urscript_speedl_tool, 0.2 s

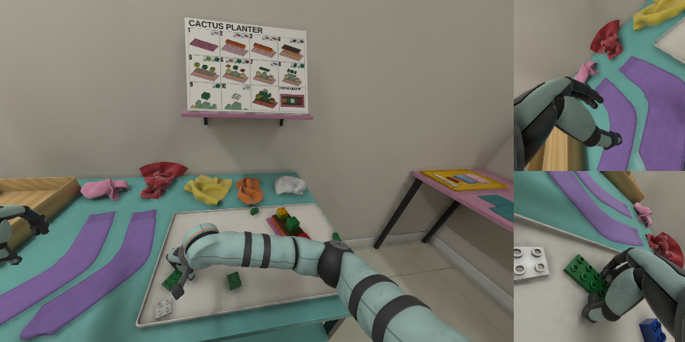R -181 502 270, 0 100 -1, -86 0 52, 17, tips 13 18 90, 14 58 90, 6 37 57. L -426 316 215, 0 100 0, 33 0 -95, 53, tips 13 -6 104, 18 -72 106, 3 -72 105. Base. Head -15 18. Camera 503, 3 51 86, 100 -6 0

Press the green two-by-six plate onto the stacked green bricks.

speedl(in_tool([-0.001, 0.000, -0.027, 0.00, 0.00, 0.00]), a=5) # right
rq_move(250) # right
set_thumb([0.000, 0.000, 0.000]) # right
set_index([0.000, 0.000, 0.000]) # right
set_middle([0.000, 0.000, -0.008]) # right
speedl(in_tool([-0.002, -0.003, 0.002, 0.00, 0.00, 0.00]), a=5) # left
rq_move(87) # left
set_thumb([0.000, 0.000, 0.000]) # left
set_index([0.000, 0.000, 0.000]) # left
set_middle([0.000, 0.000, 0.000]) # left
set_base([0.000, 0.000, 0.00])
set_head([0.00, 0.00])
